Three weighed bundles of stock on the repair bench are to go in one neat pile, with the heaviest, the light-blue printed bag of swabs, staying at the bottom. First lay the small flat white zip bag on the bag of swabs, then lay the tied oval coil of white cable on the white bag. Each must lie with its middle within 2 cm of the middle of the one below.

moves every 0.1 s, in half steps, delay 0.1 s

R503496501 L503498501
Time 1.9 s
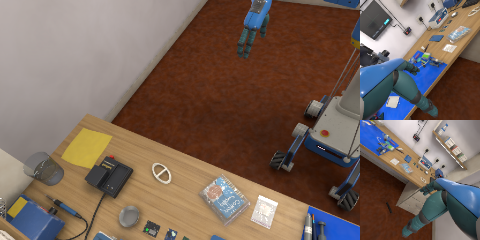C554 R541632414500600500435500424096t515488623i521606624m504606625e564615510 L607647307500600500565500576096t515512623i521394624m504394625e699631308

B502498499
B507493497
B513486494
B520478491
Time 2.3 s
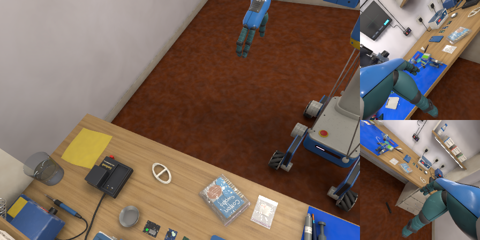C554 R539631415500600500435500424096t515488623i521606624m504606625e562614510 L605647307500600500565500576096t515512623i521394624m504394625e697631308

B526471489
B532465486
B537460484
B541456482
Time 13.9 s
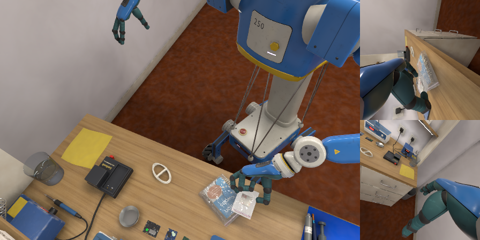C554 R437632451500600500420500440096t515488623i521606624m504606625e480614539 L522682306467571438588500452030t515484608i516421608m506456563e634617315

L449514520
L459518517
L469520513
L481518511
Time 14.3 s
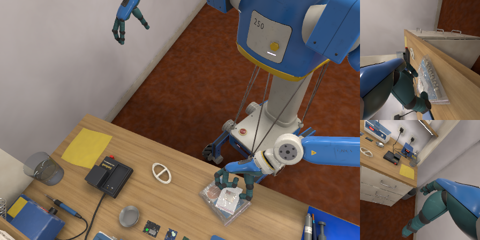C554 R437632451500600500420500440096t515488623i521606624m504606625e480614539 L510685311467571438588500452030t515484608i516421608m506455562e625628313

L490512506
L498506501
L503504501
L503502501
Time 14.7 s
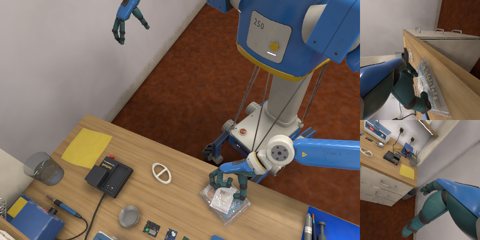C554 R437632451500600500420500440096t515488623i521606624m504606625e480614539 L507688312467571438588500452030t515484608i516421608m506455562e622633313

hold
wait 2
L501498502t501496499i501505499
L502496503t500500499i500501500
L504490507t499502502i499498504
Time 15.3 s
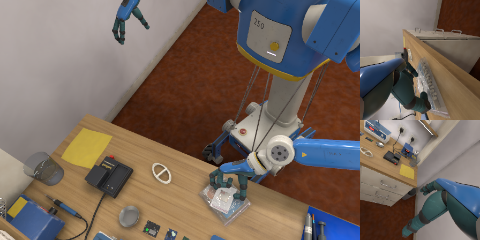C554 R437632451500600500420500440096t515488623i521606624m504606625e480614539 L507689312467571438588500452030t515484608i516421608m506455562e622633313

L507484508t500501502i500499502
L503472505t499503505i499496505m500500501
L496462505500498500500t500504506i500495507m500501506
L480458509503486501500t500505507i500497506m500502507
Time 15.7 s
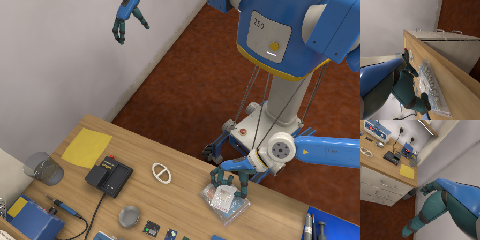C554 R437632451500600500420500440096t515488623i521606624m504606625e480614539 L508686314467571438588500452033t514485610i515419611m506455563e623632313

L464464514507474500500t501504505i500498505m500502508
L451476519513466502500m500500506
L446488522513464502500t501501501i500499501m500499504
L444496523513462502500t500501501m500499503
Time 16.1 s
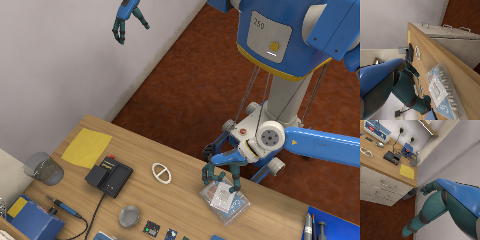C554 R437632451500600500420500440096t515488623i521606624m504606625e480614539 L501680316476574437594502466039t515491617i515415619m506458571e614637312

L442496524512462500500
L442496524510464501500
L442498524511464503500t500501500
L444500523513464502500
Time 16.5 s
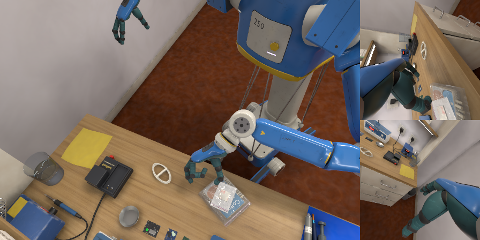C554 R437632451500600500420500440096t515488623i521606624m504606625e480614539 L490680321492579439600504492041t515491618i515414619m506457574e594649315

L444498523513462502500
L446496522511464503500
L445496520511464503500
L445498520510464501500
